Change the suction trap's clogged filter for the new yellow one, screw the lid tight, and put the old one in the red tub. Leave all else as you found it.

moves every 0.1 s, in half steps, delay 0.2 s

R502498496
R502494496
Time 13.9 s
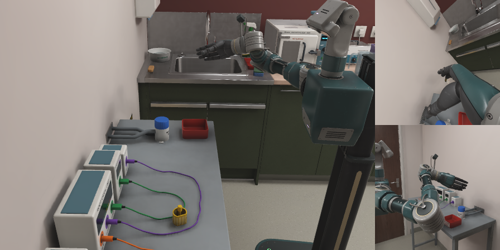C527 R513585587405527483488519597096t515488623i521606624m504606625r487607622l472604602e590606635

R502482498e508482503
R502464498e508464503
R502448496e506452502
R502442496e500452500
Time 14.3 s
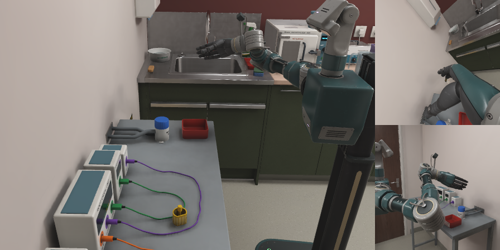C527 R513581587405527483488520597096t515488623i521606624m504606625r487607622l472604602e590602635

R502444496e502452500
R502446498e506452500
R502450496e506452502
R502456496e510454505
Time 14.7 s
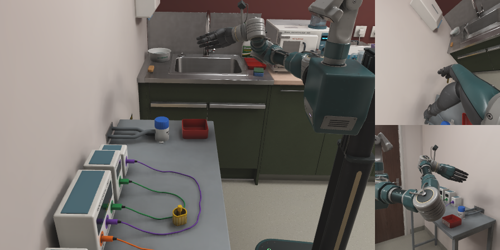C527 R513571587405527483488520597096t515488623i521606624m504606625r487607622l472604602e590592635

R502470496e512464505
Re512482505
hold
hold
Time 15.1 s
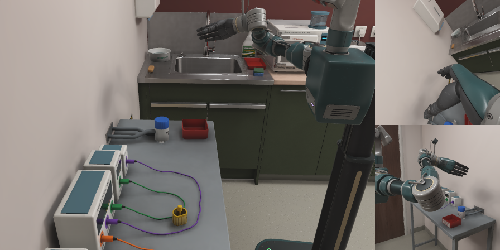C527 R513565587405527483488520597096t515488623i521606624m504606625r487607622l472604602e590585635

hold
hold
B500501500
B503508500
B508521500
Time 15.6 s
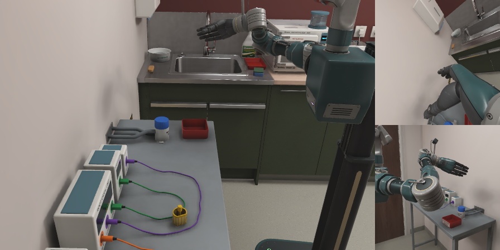C527 R513565587405527483488520597096t515488623i521606624m504606625r487607622l472604602e590585635

B513536500
B517548500
B520556500
B522560500
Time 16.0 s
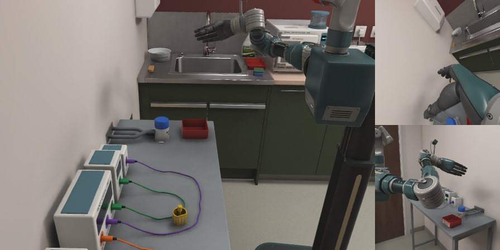C527 R508565576405527483488520597096t515488623i521606624m504606625r487607622l472604602e583585623

B522561500
B521557500
B518549500
R504498500 B514537500
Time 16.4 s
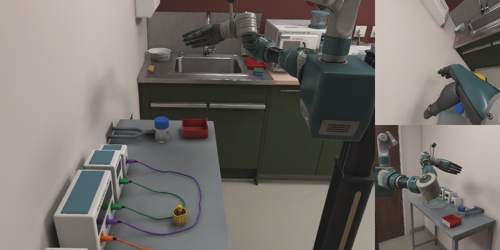C527 R495564549405527483488519597096t515488623i521606624m504606625r487607622l472604602e573585601

B509524500
B503510500
hold
hold
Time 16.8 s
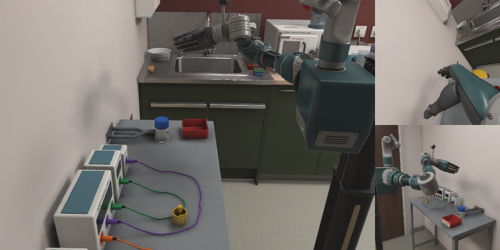C527 R490564541405527483488519597096t515488623i521606624m504606625r487607622l472604602e569585590

hold
hold
hold
hold
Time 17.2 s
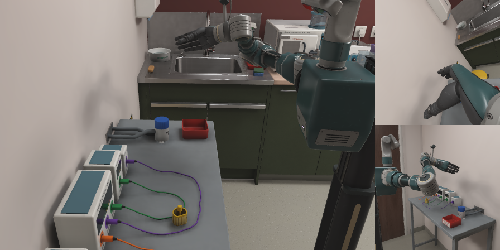C527 R491564543405527483488520597096t515488623i521606624m504606625r487607622l472604602e568585590

hold
hold
R500500496
R492510496498500494500
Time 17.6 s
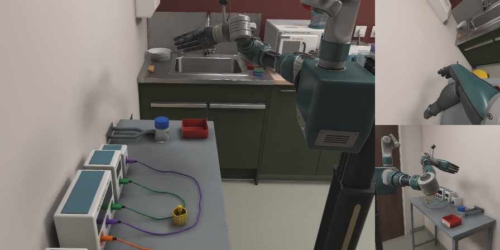C527 R491564542405527483488520597096t515488623i521606624m504606625r487607622l472604602e568585590

R480526495497500486500e492500496
R468544494496500476500e486494493
R456564491494502466500e477492490
R450582491493502455500e467492484
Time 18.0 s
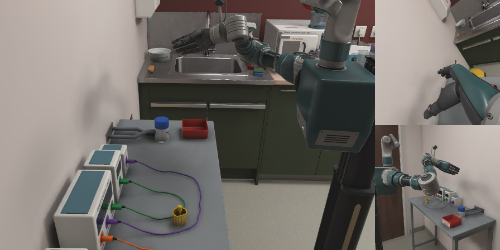C527 R486571541409538482491523597096t515488623i521606624m504606625r487607622l472604602e566585589

R447598489493502447500e461488482
R451610489494504441500e455486477
R459618489494508437500
R466618494496512436500
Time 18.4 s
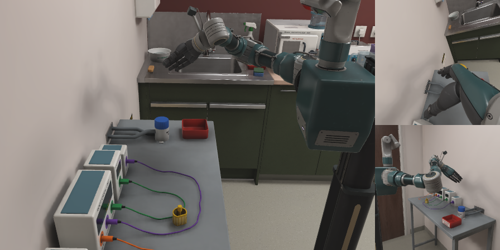C527 R477590540425564482501529596096t515488623i521606624m504606625r487607622l472604602e557583585

R476616500498514436500
R485604509500518438500
R495588518502522442500
R500568524505526448500
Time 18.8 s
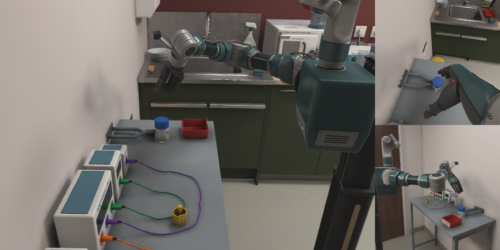C527 R473617541463592486526524593096t515488623i521606624m504606625r487607622l472604602e545586576

R504546532507528456500
R504530534506528464500e474396460
R502516536506528472500e477408458
R502500536507528478500e478438461
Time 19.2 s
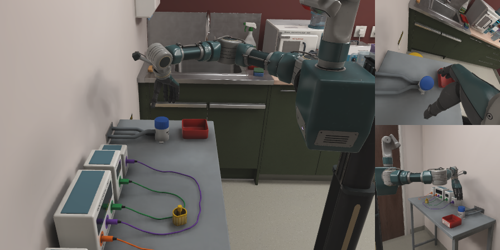C527 R474627548489599494548510587096t515488623i521606624m504606625r487607622l472604602e539574569

R502498530507522482500e482476469
R500494524505516490500e484480475
R501494516504512494500e493486484
R501494508
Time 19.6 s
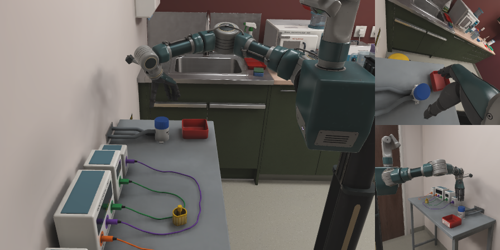C527 R474627555499600499561501579096t515488623i521606624m504606625r487607622l472604602e535564562

hold
hold
R502500496500500500500
hold
hold
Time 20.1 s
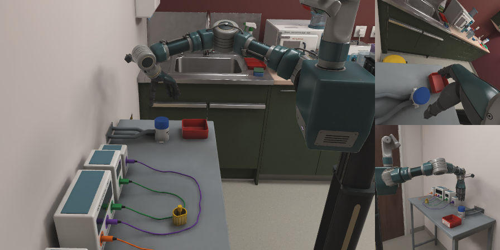C527 R474626555500600500563500578096t515488623i521606624m504606625r487607622l472604602e535563561

hold
R504498496
R504496496
R504496496
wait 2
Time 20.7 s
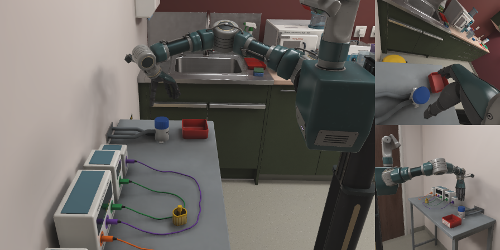C527 R474626555500600500563500578096t515488623i521606624m504606625r487607622l472604602e535563561

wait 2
Ri501500500r500487501l500497502
Ri502500500m501500500r500460494l502476507
Ri502500500m502500500r502439468l506444494
Rm502500500r503450451l507440465
Rr502476457l504463454
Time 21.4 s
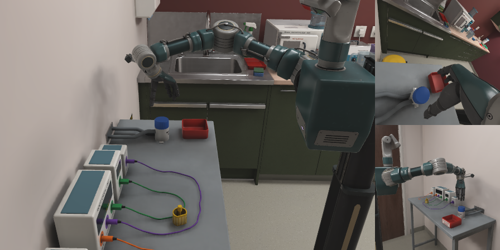C527 R474626555500600500563500578096t515488623i523605624m505606625r487563613l474575609e535563561

Rr501495479l501491465
hold
Rt500501500i500497501m500499500r500501494l501501495
R502506498500504500500t500506501i500490501m500493500r500501495
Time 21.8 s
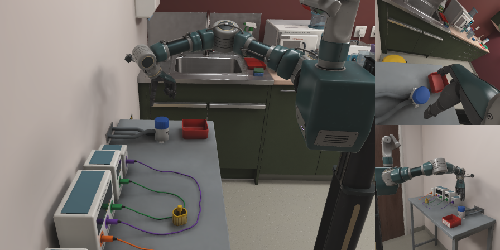C527 R474626555500600500563500578096t515488623i523606624m506606625r490539571l478538561e535563561

R502516496500510500500t500512501i500486501m500488500e491504489
R500530496500516500500t500514501i501488500m500488500e485508483
R498538496500522500500t500506500i501496500m500490500e483516481
R498550496500528500500t500505500i500498500m500495500e479532481
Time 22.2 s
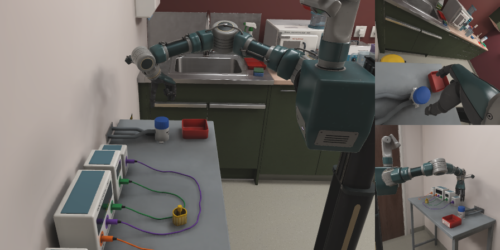C527 R474629555500600500567500574079t515499624i523591626m506595625r490540566l479539560e534564560

R498558496500532500500t500504500i500498500m500499500e477538479
R500560496500532500500t500502500i500501500m500499500
R500556496500530500500i500499500
R500546494500526500500
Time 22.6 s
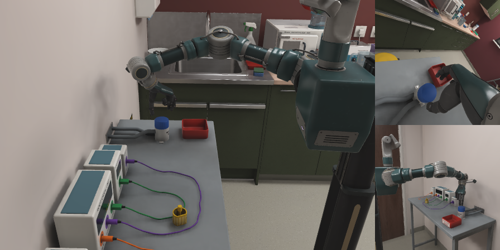C527 R473641555500600500581500558071t515504624i524589626m506591625r490540566l479539560e530570556

R500536496500520500500i500499500
R500528496500516502500
R500524496500514502500
R502516498
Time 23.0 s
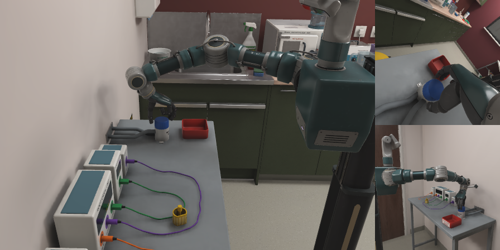C527 R473649554500600500589500545070t515504624i524589626m506590625r490540566l479539560e527577554

R502506498500504500500
hold
hold
R502498498500498500500t500504500i500497500m500496500
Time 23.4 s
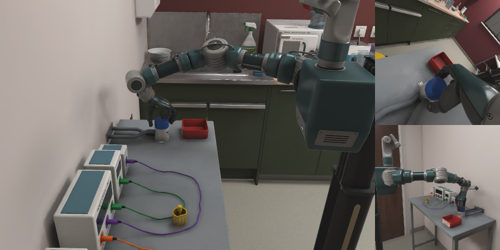C527 R473651554500600500591500541071t515504624i524589626m506590625r490540566l479539560e527579553

Rt500505500i500496500m500495500
R502498498500496500500t500505500i500496500m500495500
Rt500505500i500496500m500495500
R502498498502496500500t500505500i500495500m500495500
Rt500505500m501500500
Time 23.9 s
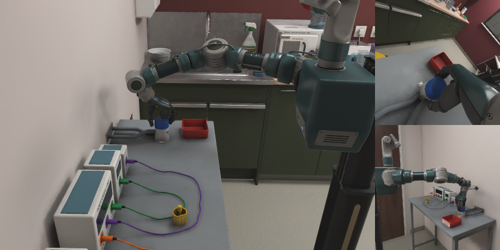C527 R473651554500600499590500543061t515509624i524585626m506585625r490540566l479539560e527579553

R502498496500496500500t500504500i500499500m500501500
R502498496500496500500t499500500m500499500
R502498498500494500500t500512499i499493500m500492499r500500498l500500499
R502498498500492502500t501525496i499486499m500485497r500500497l500500497
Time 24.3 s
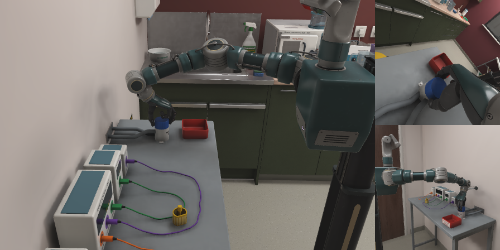C527 R473651554500600500589500545056t516513624i524583626m506585625r490540566l479539560e527578553

R502498498500484502500t502534491i499482497m500482495r500500497
R502498498500474500500r500500497l501501497
R502498498502456500500t501534491i498481497m500481496r500500497
R502496500502436500500t499533491r500500497l501501498e511474517
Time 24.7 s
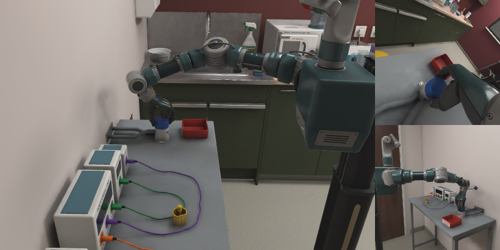C527 R473651554500600500584500554051t518516624i524582625m505582625r490540563l479539557e528577554

R502496500500412500500t497533491i499480497r500500497l500500498
R500496502500392500500e535458542
R500496502502382502500r500501497l500500498
R502496500502380502500e556484566
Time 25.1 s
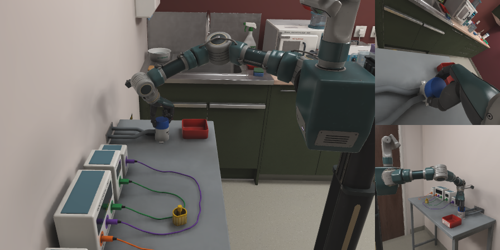C527 R473651554500600499552500586051t518515625i523581625m505581625r490540560l479540554e532571561

R502496500502380500500i499484497r500501498l500501498
R502496502500380500500e579512579
R502496502502382502500r500501499
R500494504502382502500
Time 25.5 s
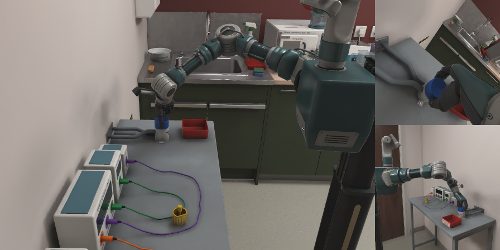C527 R473651553501600499462501592051t514514624i524579625m505580625r490541557l478541552e545569574

R500494502500382502500e590520562
R500494504500384502500i498485498m500484496r499501499l500501499
R500494504500400504500
R498494504500418504500
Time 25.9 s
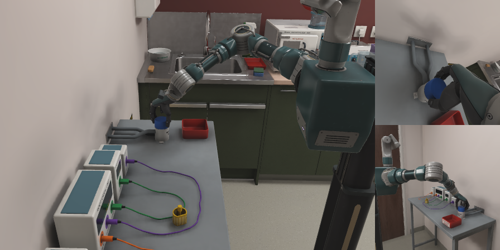C527 R473651553502600499411502545051t515513624i525579625m506580625r490542557l478541551e562572587

R498494504500428502500t501537490r500501500
R498494504500432502500
R496494504500434502500
R496492504500436502500e504528504
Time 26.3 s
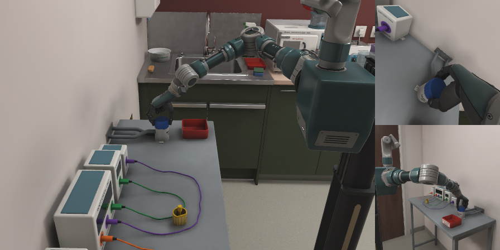C527 R474651553501600500401501488051t517513625i525579626m506580625r490543556l478542551e568573589

R496492504500436502500e496544502
R496492502500428502500t498537490
R496492502498420504500
R496492502498410504500
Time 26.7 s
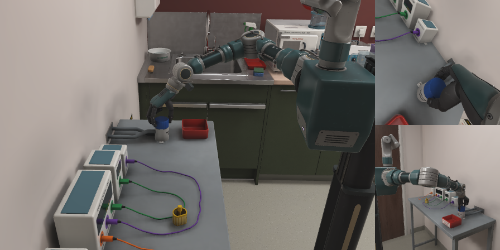C527 R474651554501600501416502446051t519514625i525579626m506580625r490543556l478542551e567580590

R496492502498398502500t496536490m501485496e436566462
R496492500500388502500e409558444
R496492500498384500500e397532425
R496492498500380500500i497482496m499483495e390500409
